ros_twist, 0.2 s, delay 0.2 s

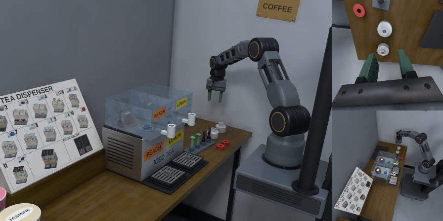R 497 -296 206, 0 1 -100, 96 28 0, 44. Base. Camera -188 1323 733, 49 -81 -33, -85 -53 6

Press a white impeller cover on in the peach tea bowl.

twist: {linear: {x: -0.018, y: -0.158, z: -0.188}, angular: {x: -0.02, y: 0.02, z: -0.43}}
gripper: {position: 0.044}
cmd_vel: {linear: {x: 0.000, y: 0.000}, angular: {z: 0.00}}
